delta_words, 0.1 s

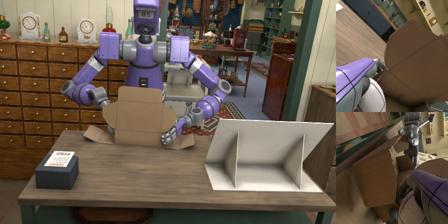R -201 595 1317, 4 78 -62, 100 -6 -1, 0, tips 16 36 106, 19 50 108, 6 46 61, -10 43 56. L -6 560 1337, -99 15 -5, -7 -17 98, 96, tips 16 37 106, 21 -130 107, 4 -130 109, -13 -131 105. Base. Camera 630, 2 33 94, 100 -7 0

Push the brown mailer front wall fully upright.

R down 5 tipaway 0t506518490i504485487m500499502r500500499 L left 2 down 1 cw 3t499500500i500500500r500500499 B500500500
